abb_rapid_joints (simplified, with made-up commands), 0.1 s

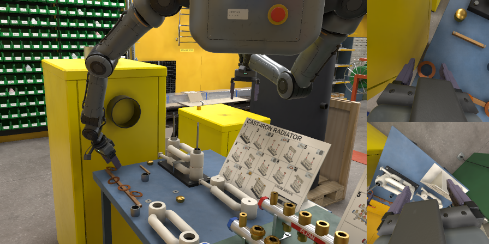R joints 30 -12 -28 79 11 -111 19, 535 6 347, 0 0 -100, 0 -100 0, 94. L joints 24 53 -85 38 -1 29 56, 380 576 33, 45 -23 -86, -55 -83 -6, 66. Torso joints 682. Base. Camera -940 15 608, 95 17 -26, 18 -98 3
T_ROB_R: MoveAbsJ [30.4,-12.4,-27.6,78.7,11.1,-111.4,19.5], v10, fine, tool0;
T_ROB_R: g_MoveTo 94.0;
T_ROB_L: MoveAbsJ [23.9,53.4,-85.1,38.2,-1.0,28.8,55.5], v10, fine, tool0;
T_ROB_L: g_MoveTo 65.8;
Set_torso [681.6];
Set_base [0.0,0.0,0.0];

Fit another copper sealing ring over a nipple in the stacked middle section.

T_ROB_L: MoveAbsJ [23.6,50.7,-85.0,33.7,-0.8,30.5,55.3], v200, fine, tool0;
